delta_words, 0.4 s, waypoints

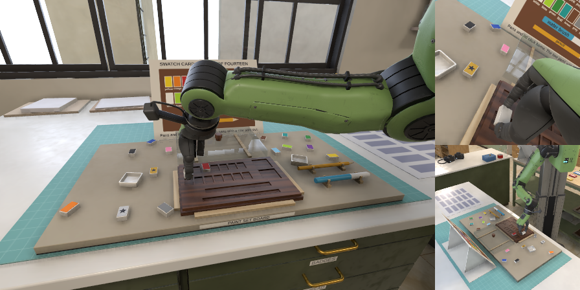R -64 266 415, -7 100 -6, -18 5 98, 14, tips 15 28 124, 16 68 125, 7 45 63, -10 43 56. Camera 337, 1 44 90, 100 -1 0

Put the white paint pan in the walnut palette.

R down 5 near 1 tipnear 1 cw 1 close 14t501512497i501489497m500500500r500500500
